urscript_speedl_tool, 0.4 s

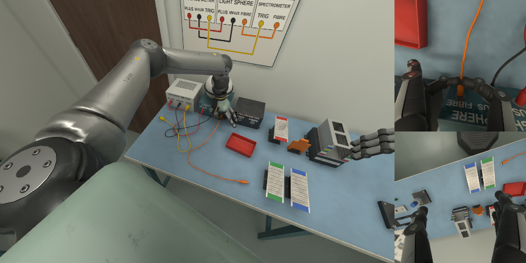R 459 307 152, 0 100 0, -84 0 55, 126, tips 0 -75 145, 23 74 147, 0 74 147, -23 74 147. L 126 582 551, 12 99 -5, -91 13 40, 0, tips 0 11 129, 23 -84 143, 0 -7 131, -23 -80 145. Base. Head 33 51. Camera 1477, 0 78 63, 100 0 0

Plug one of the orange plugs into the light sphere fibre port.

speedl(in_tool([0.000, 0.000, 0.000, 0.00, 0.00, 0.00]), a=5) # right
rq_move(0) # right
set_thumb([0.000, 0.000, 0.000]) # right
set_index([0.000, 0.000, 0.000]) # right
set_middle([0.000, 0.000, 0.000]) # right
set_ring([0.000, 0.000, 0.000]) # right
speedl(in_tool([-0.011, 0.000, -0.001, -0.01, -0.03, 0.01]), a=5) # left
rq_move(255) # left
set_thumb([0.000, 0.000, 0.000]) # left
set_index([0.000, 0.000, 0.000]) # left
set_middle([0.000, 0.000, 0.000]) # left
set_ring([0.000, 0.000, 0.000]) # left
set_base([0.000, 0.000, 0.000])
set_head([0.00, 0.00])
